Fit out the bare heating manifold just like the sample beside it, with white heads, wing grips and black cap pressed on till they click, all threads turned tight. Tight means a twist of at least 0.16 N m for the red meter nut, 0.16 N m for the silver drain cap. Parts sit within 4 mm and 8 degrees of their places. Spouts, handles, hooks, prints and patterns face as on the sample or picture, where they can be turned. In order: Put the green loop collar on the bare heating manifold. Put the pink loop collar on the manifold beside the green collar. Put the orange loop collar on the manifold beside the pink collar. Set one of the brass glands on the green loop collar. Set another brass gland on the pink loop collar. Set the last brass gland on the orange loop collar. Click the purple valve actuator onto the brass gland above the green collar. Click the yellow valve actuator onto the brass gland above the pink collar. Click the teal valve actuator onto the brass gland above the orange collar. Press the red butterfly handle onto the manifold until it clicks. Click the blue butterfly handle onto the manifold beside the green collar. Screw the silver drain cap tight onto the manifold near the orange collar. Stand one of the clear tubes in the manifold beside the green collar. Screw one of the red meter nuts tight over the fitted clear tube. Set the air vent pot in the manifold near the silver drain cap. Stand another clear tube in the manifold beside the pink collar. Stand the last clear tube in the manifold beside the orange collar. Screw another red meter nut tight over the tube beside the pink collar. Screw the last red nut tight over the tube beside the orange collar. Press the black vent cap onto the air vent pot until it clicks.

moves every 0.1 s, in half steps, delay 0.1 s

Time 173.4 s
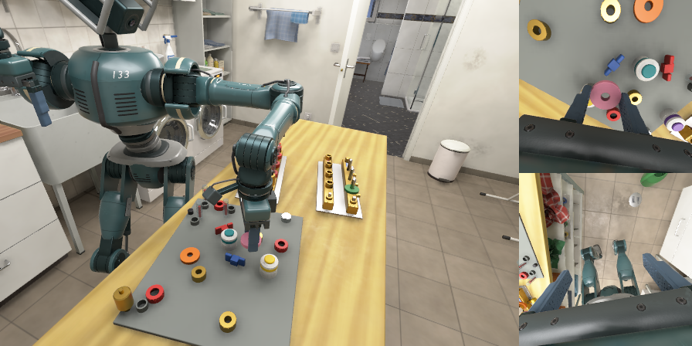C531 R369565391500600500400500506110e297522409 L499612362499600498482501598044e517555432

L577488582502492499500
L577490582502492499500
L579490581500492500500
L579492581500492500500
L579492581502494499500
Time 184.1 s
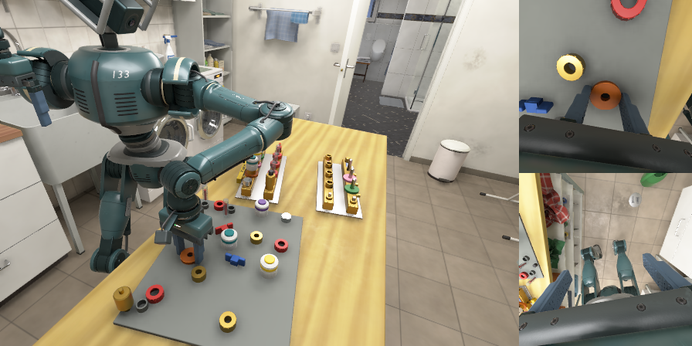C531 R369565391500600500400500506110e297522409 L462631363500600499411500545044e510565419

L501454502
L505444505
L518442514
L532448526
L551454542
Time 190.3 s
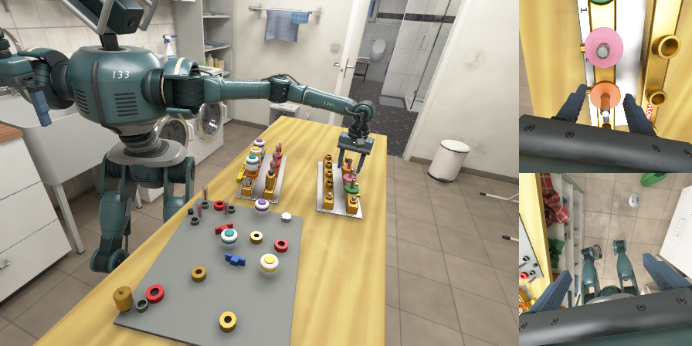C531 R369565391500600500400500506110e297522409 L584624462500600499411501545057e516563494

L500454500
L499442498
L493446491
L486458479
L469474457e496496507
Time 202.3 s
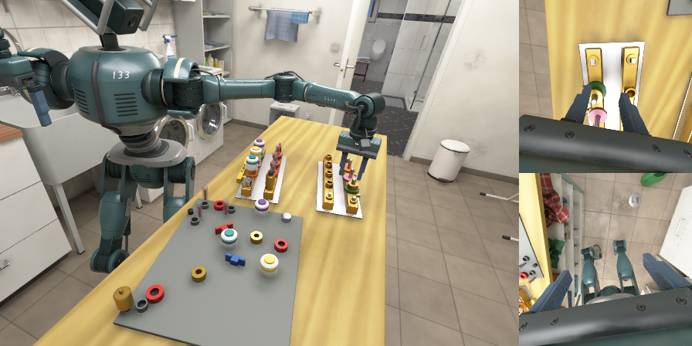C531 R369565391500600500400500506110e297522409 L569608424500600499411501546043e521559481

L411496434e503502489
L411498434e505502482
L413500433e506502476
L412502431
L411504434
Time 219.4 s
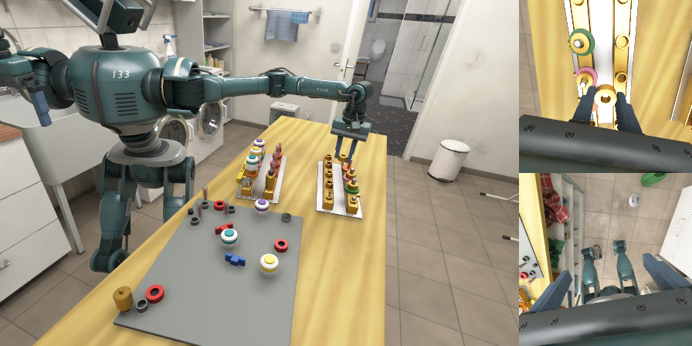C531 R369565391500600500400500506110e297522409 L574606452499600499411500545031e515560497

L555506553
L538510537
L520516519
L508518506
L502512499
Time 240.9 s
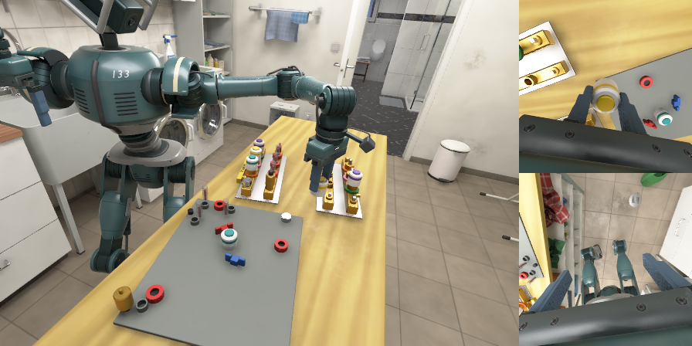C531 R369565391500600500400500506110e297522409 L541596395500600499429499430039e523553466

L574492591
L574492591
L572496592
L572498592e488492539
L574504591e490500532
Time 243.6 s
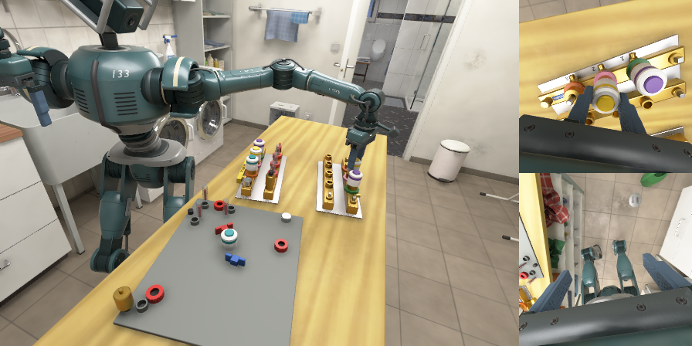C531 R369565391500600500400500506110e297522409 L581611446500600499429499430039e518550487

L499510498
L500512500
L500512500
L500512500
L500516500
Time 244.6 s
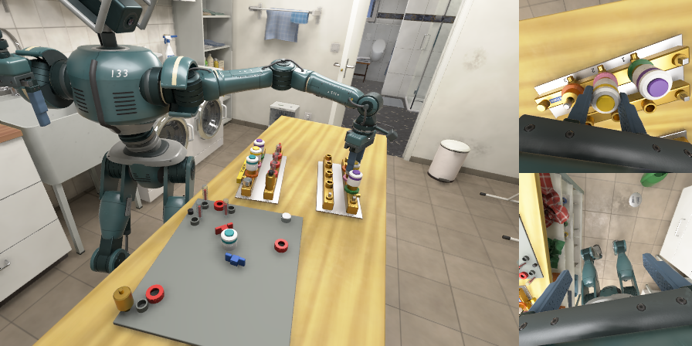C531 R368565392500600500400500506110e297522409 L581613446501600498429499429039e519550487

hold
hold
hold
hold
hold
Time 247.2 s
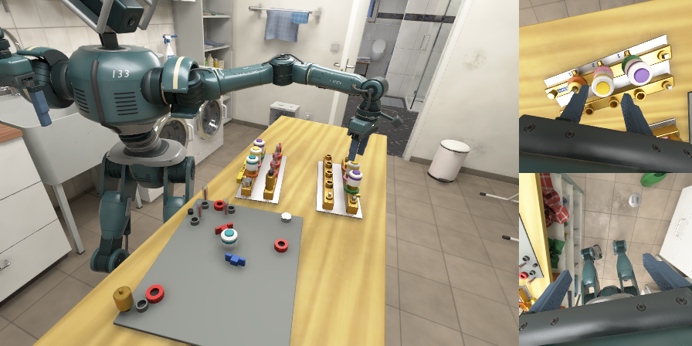C531 R369565391500600500400500506110e297522409 L580601445500600499429499430051e518546487

L433484448e491492519
L418492438e492496517
L413496435
L411500434
L411502434
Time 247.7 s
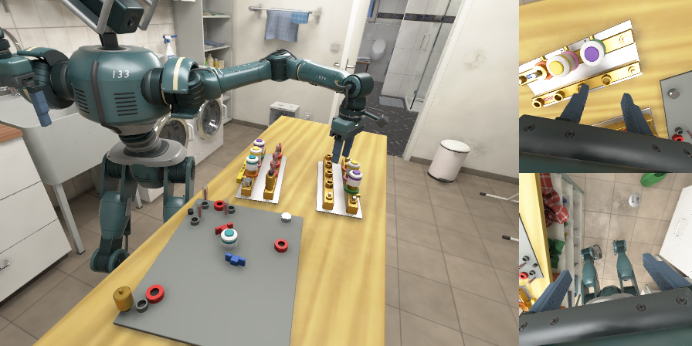C531 R369565391500600500400500506110e297522409 L561597431501600499429500430051e516544491

L410506432
L410508432e509506481
L411510434e513512473
L411510434e515512465
L411512434e516514460
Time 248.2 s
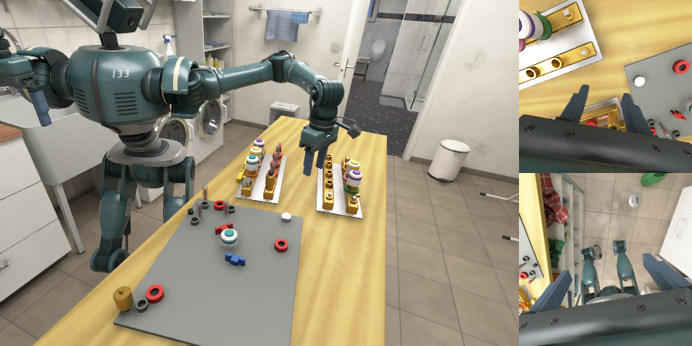C531 R369565391500600500400500506110e297522409 L537599414501600499429500430051e517544487

L411514434
L413514433
L413516433
L411516434
L411518436
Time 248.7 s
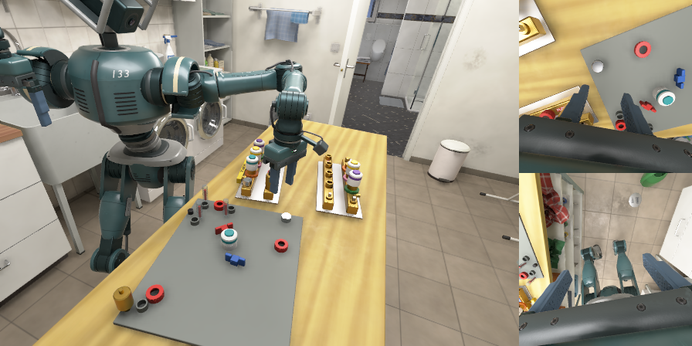C531 R369565391500600500400500506110e297522409 L514602396501600499429500430051e522549473

L411522436
L413524435
L416526439
L422530443
L437534453
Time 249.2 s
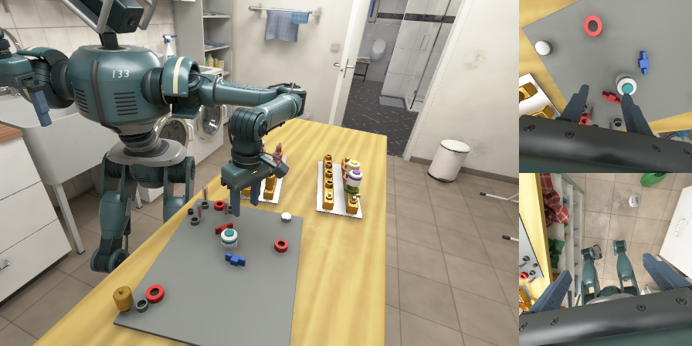C531 R369565391500600500400500506110e297522409 L491608380500600499429500430051e522561450

L455536467
L477532484
L493524496
L500512500
hold
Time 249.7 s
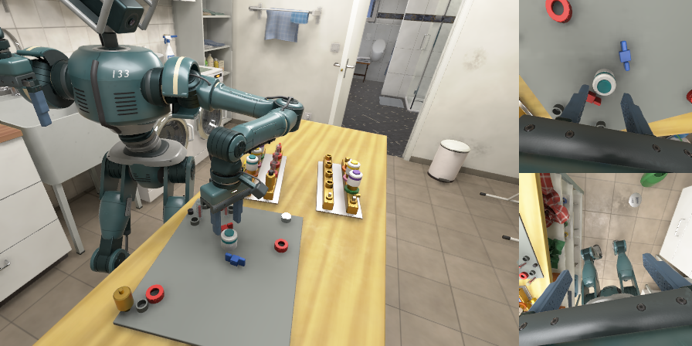C531 R369565391500600500400500506110e297522409 L483616374500600499429500430051e519568439

hold
L504504501
L508512500
L508524500
L504534501
L500538500
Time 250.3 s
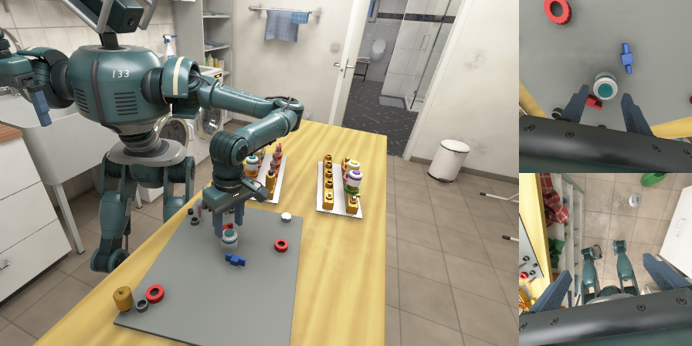C531 R369565391500600500400500506110e297522409 L484619374500600499429499430051e520568440

L500536500
L500526500
L500514500
L500506500
hold
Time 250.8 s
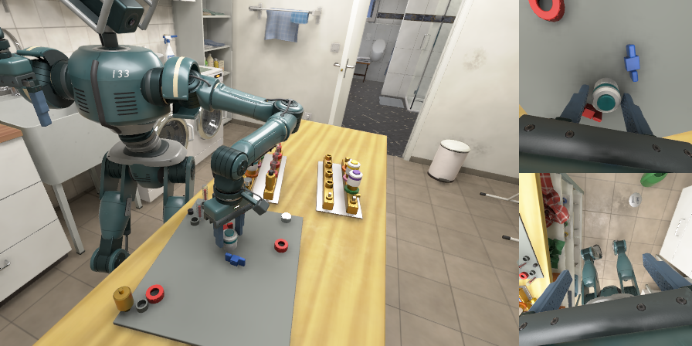C531 R369565391500600500400500506110e297522409 L484626374500600499429499430051e520569440

hold
L500500500500500500460
L500500500500500500460
L500500500500500500460
L500500500500500500460
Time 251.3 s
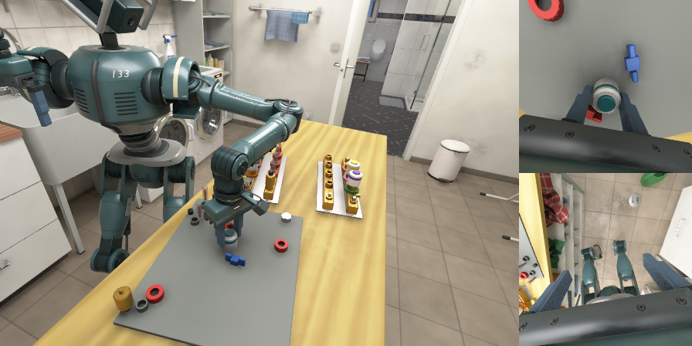C531 R369565391500600500400500506110e297522409 L484627374500600499429499430039e520569440

hold
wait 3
L500486500
L500472500
L502458501
L506452507
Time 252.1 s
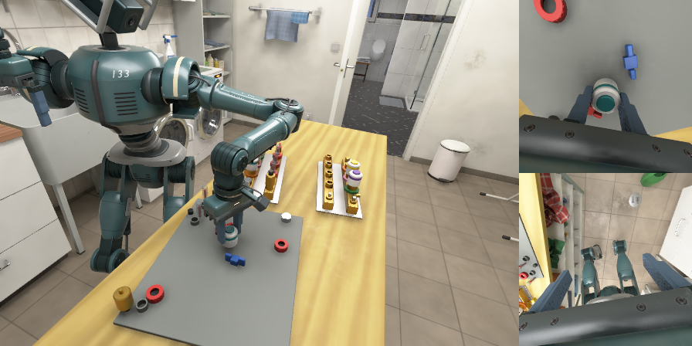C531 R369565391500600500400500506110e297522409 L484623374500600499429499430039e520569440

L524450520
L544452537
L563456555
L575460566
L580466571e507444598
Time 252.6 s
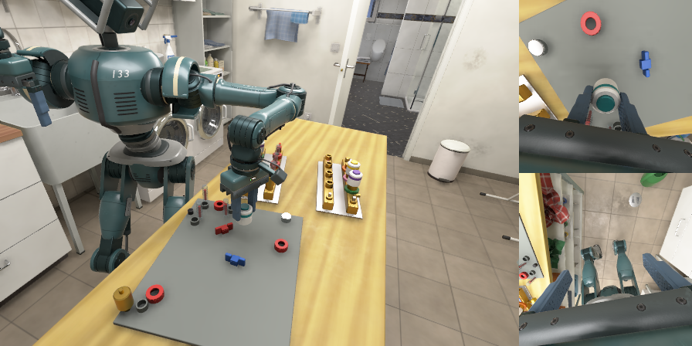C531 R369565391500600500400500506110e297522409 L495611383500600499429499430039e522561450

L580468571500500500500
L582470570
L583472572
L583474572
L583476572
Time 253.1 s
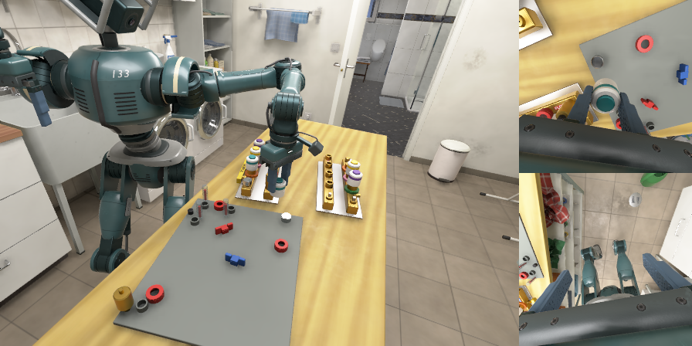C531 R369565391500600500400500506110e297522409 L516603402500600499429499430039e521547475

L583478572
L583478572e477486558
L583480572e479492550
L583482574e480492541
L583486574e483494534
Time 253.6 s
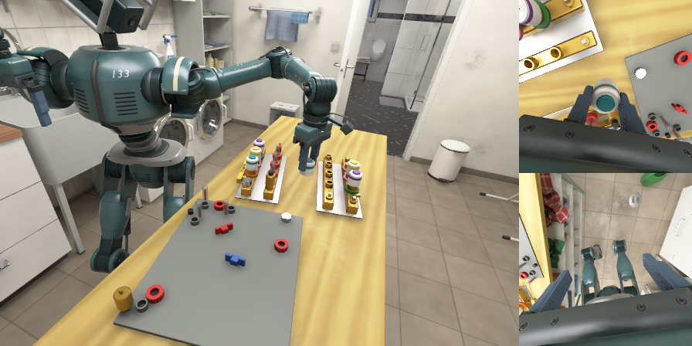C531 R369565391500600500400500506110e297522409 L538598421500600499429499430039e515542491

L583486572e485500529
L583488572
L583492574
L583494574
L583498574
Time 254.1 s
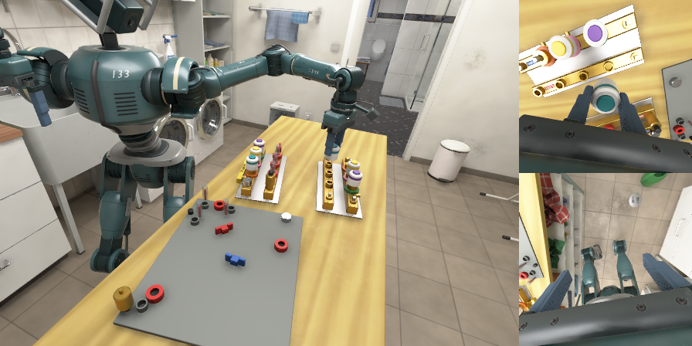C531 R369565391500600500400500506110e297522409 L559595440500600499429499430039e512541498

L583504572
L578512569
L569518561
L558526550
L541536536
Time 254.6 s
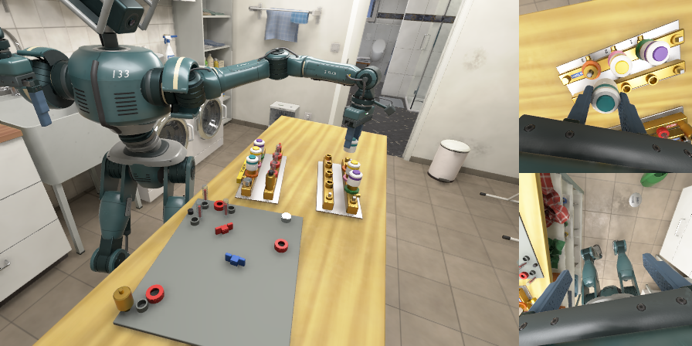C531 R369565391500600500400500506110e297522409 L580597458500600498429499430039e514543495

L527542521e511526488
L513538511
L504528501
L500512500
hold
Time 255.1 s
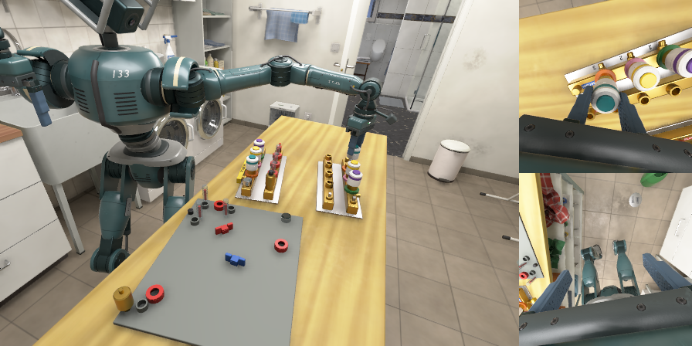C531 R369565391500600500400500506110e297522409 L585606462500600498429499430039e516548492

hold
L500500500
hold
L500504500
L499508502
L499510502
L500510500
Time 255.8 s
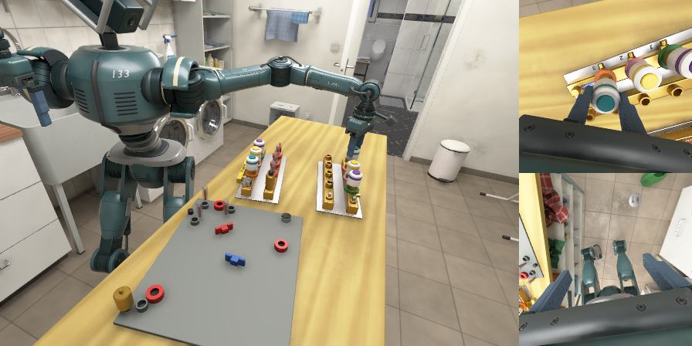C531 R369565391500600500400500506110e297522409 L584608462500600499429499430039e516549492

L499510498
L500512500
L500512500
L500512500
L500510500
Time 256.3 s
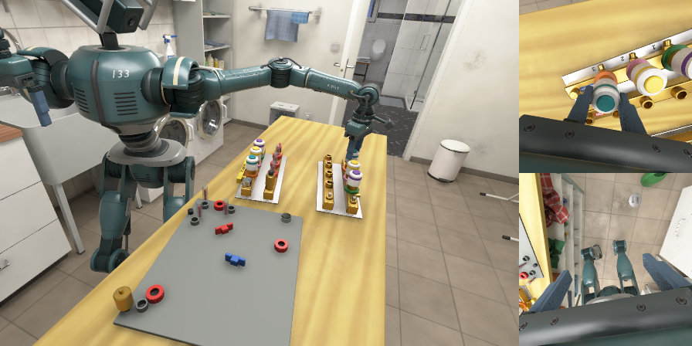C531 R369565391500600500400500506110e297522409 L584611462500600499429499430039e516550493

L500510500
L500510500
L500512500
L499512498
L499514498
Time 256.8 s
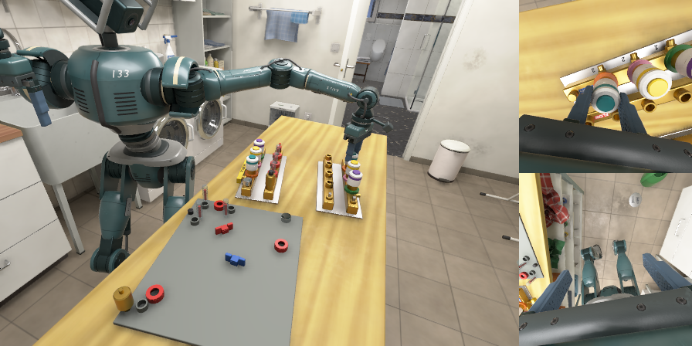C531 R368565391500600500400500506110e297522409 L584613462500600498429499430039e516550493

L501520498
L501524498
L501528498
L501534498
L501538498501502502500
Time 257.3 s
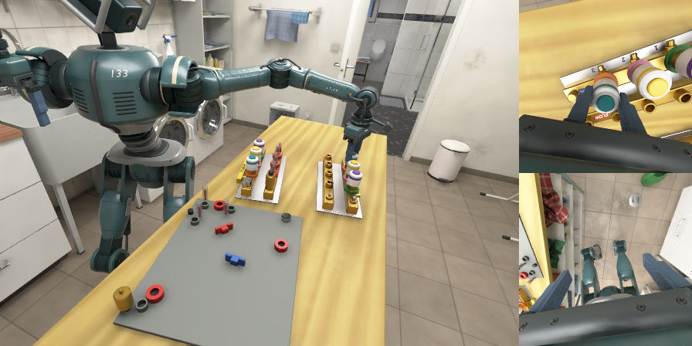C531 R368565392500600500400500506110e297522409 L584613462501600498429499429039e516551492

L504504499
L504502499501500502500
hold
hold
hold
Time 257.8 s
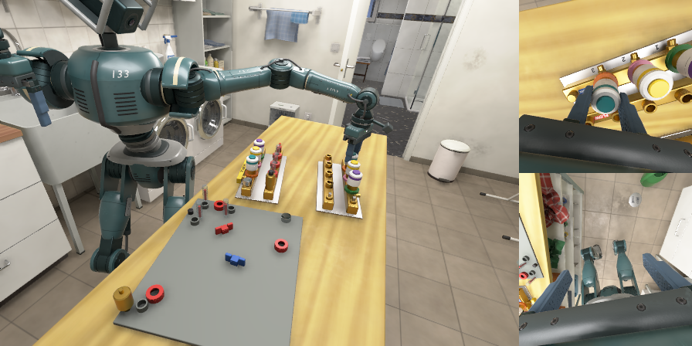C531 R368565391500600500400500506110e297522409 L584614462500600499429499430039e516550492

hold
L502498499
hold
hold
L502496499
L502496499500500500500
hold
hold
L500500500
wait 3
L500500500500500500512
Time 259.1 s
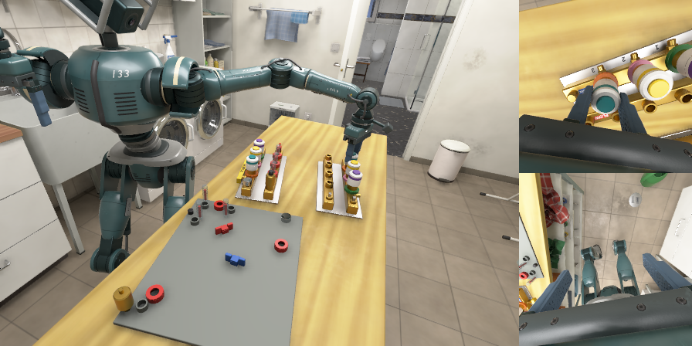C531 R369565391500600500400500506110e297522409 L584614462500600499429499430039e516550492

hold
hold
hold
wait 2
L500486500
L502470499
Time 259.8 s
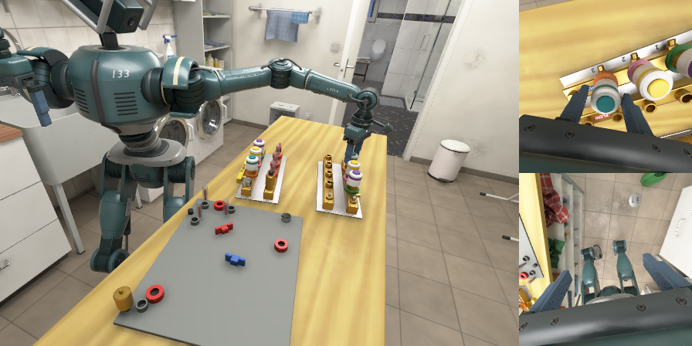C531 R369565391500600500400500506110e297522409 L584614462500600499429499430051e516550492

L500452500500502500500
L497440497498508501500
L486440487498518501500
L473450477500528500478
L454462463500534500500
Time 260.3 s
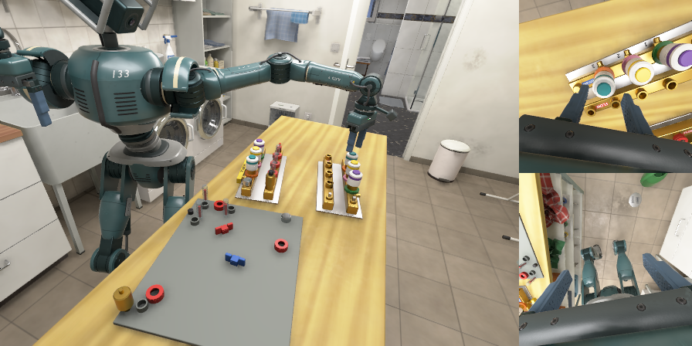C531 R369565391500600500400500506110e297522409 L583601461500600498425499434051e515545493

L438470451500536500500
L430480443500534500500e484492525
L424488438500534500500
L424494436499534502500
L422498437499536502500
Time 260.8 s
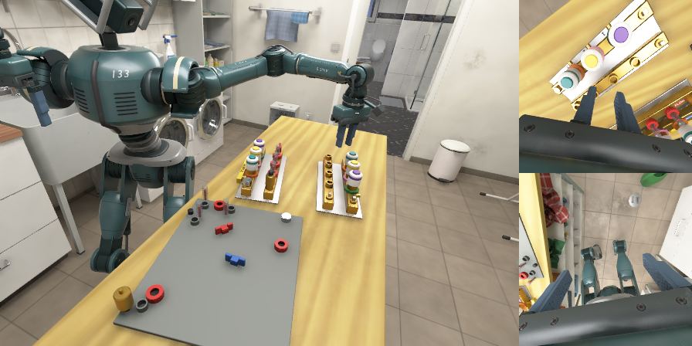C531 R369565391500600500400500506110e297522409 L567594449501600499408500461029e511541499

L420502437501536502500
L420504439500534500500
L422508439498534501500e506506492
L422510439498534501500e511512487
L420512439501534502500e515512479
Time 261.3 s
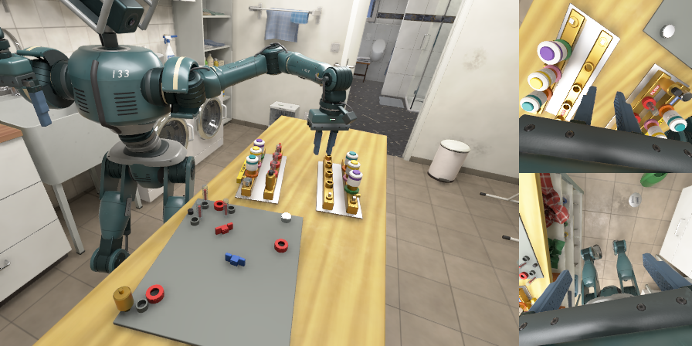C531 R369565391500600500400500506110e297522409 L547594433501600499400500492029e511541499

L420512439501534502500
L420514439498536501500
L419518442498536501500
L419518442500534500500
L420520444500534500500
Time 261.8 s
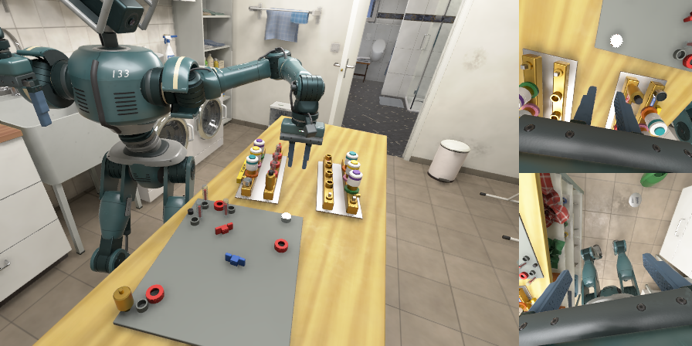C531 R369565391500600500400500506110e297522409 L526598417500600498403501524029e515543492

L420522444500534500500
L420524444501534502500
L420526446501534502500
L420528446498536501500
L421530448498536501500
